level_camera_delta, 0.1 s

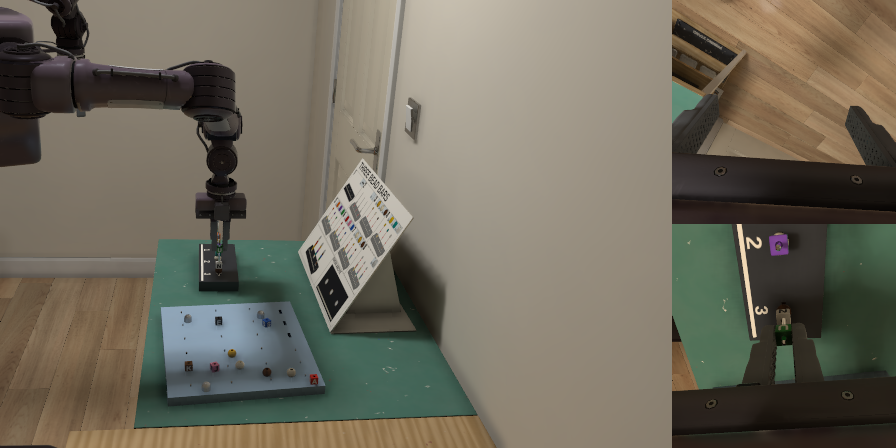R -212 663 1528, 0 100 0, 98 0 21, 13. L -644 444 1842, 0 100 0, -61 0 79, 110. Base. Camera 764, 3 36 93, 100 -8 0

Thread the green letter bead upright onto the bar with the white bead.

R500522500501499500487 L500500500 B500500500
